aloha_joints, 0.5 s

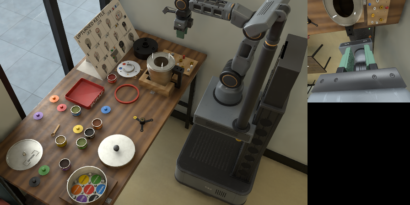R joints 3 -14 108 -1 87 -3, 356 -19 355, -1 -1 -100, 0 -100 1, 28. Torso joints 432. Base. Camera -59 1211 1420, 26 -57 -78, -91 -42 0
[0.059, -0.246, 1.882, -0.010, 1.513, -0.057, 0.30, 0.432, 0.000, 0.000, 0.000]

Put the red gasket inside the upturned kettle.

[-0.187, 0.006, 1.807, -0.003, 1.332, 0.188, 0.30, 0.432, 0.000, 0.000, 0.000]
